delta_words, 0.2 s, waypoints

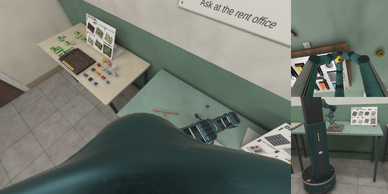R 398 796 149, 1 100 -1, 98 0 18, 17, tips 0 -16 151, 14 8 151, -15 9 152. Base. Head -7 62. Camera 1706, 0 88 47, 100 0 0

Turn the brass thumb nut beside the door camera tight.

R right 1 up 1 near 1 tipaway 1 cw 30 open 7t500529481i465480471m536479469 B500500500
